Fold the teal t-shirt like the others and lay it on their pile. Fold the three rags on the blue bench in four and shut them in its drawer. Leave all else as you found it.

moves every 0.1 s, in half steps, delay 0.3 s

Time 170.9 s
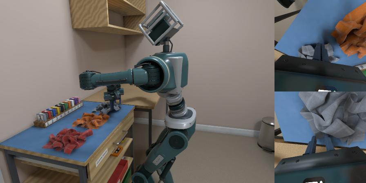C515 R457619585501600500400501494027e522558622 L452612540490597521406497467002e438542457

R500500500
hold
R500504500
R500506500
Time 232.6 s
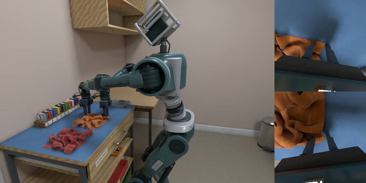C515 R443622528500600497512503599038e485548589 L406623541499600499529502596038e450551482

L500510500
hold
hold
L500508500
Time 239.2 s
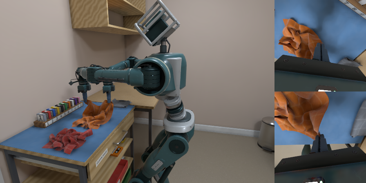C515 R450595534500600500506500600003e489534597 L406595538500600500506500600002e443536473

R526438521500468500500 L513438464499470498500
R523442520499468498500 L515442463499468498500
R520446521499468498500 L518448465499468498500e496466457
R515450520500468500500 L521452468500468500500e497464461
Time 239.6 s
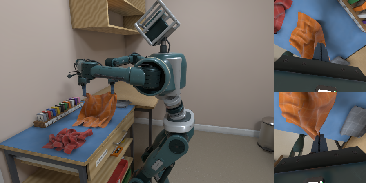C515 R456581539499600500483500599003e495527603 L408581531500600500484500599002e440529463

R513454519500468500500 L523452467498466501500
R512454517500466500500 L527454466499466498500
R511456515500466500500 L531456466499466498500
R509456516500466500500 L537458465499466498500
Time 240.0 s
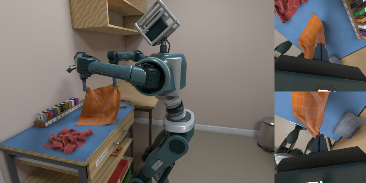C515 R460570543500600500461500592003e500523607 L412570523500600500461500592002e439522453

R509458516502466499500 L540458463500466500500
R509460516500466500500 L544460460499466498500
R509462514500464500500e515482506 L547462459497466499500
R509464514499464498500e516474505 L552464460497466499500e513472456
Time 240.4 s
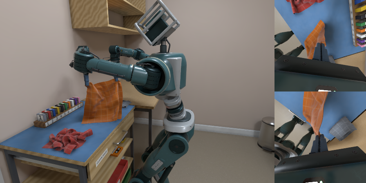C515 R463560547500600500439500580003e503520609 L419561516500600500439500579002e439517445

R507464515500466500500e518470503 L554464461500464500500e515470455
R506466513500466500500e516476503 L558468458500464500500
R506470511500466500500e515476501 L559472457499466498500
R503476509500468500500e515476501 L556474460499468498500
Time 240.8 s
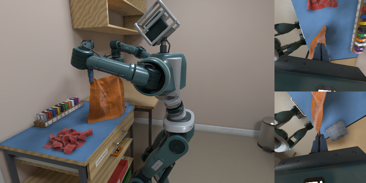C515 R464552550500600500421500561003e506516610 L429552508500600500422500562002e441512435

R503480508500472500500e511482501 L551478464499472498500
R502484506500478500500 L543484471499478498500
R501490504500484500500 L531492479499484498500
R501494502 L515496489
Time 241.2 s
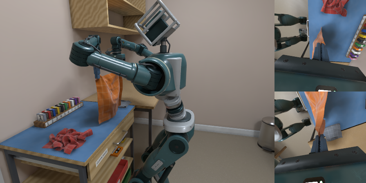C515 R465546552500600500409500541003e509511610 L441546499500600500409500541002e444507425

L505498496500496500500
R500500500
hold
hold
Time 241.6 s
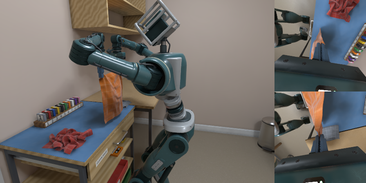C515 R466544553500600500405500532003e510510610 L446545495500600500405500533002e446505421

hold
hold
R500500500500498500500
hold
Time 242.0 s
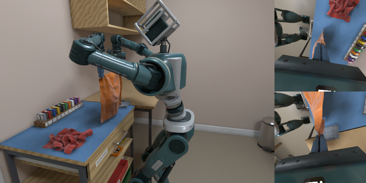C515 R466544553500600500405500533003e510510610 L446544495500600500405500532002e446505421

hold
hold
hold
hold
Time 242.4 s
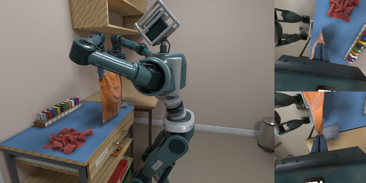C515 R466544553500600500405500532003e510510610 L446545495500600500405500532002e446505421

hold
hold
hold
hold
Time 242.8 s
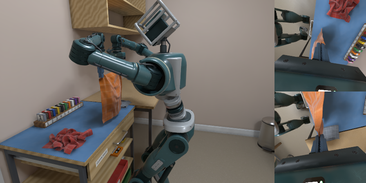C515 R466544553500600500405500532003e510510610 L446545495500600500405500532002e446505421

hold
hold
hold
hold
